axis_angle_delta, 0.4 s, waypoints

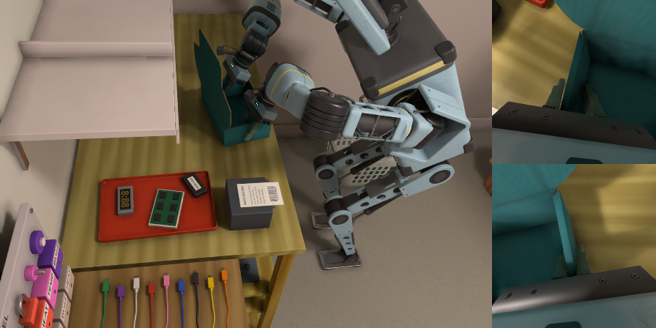R 587 -124 24, 47 13 -87, 27 -96 1, 9. L 527 89 33, 46 22 -86, 32 -95 -7, 35. Base. Camera 690 1018 936, -13 -66 -74, -99 9 9

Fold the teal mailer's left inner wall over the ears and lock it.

right position: 0.1 0.0 -1.0; rotation: 0.28 -0.95 0.14 1.4; gripper: 0.5
left position: -0.2 0.7 -0.4; rotation: 0.82 0.30 0.48 2.2; gripper: 0.0
base: 0.0 0.0 0.0
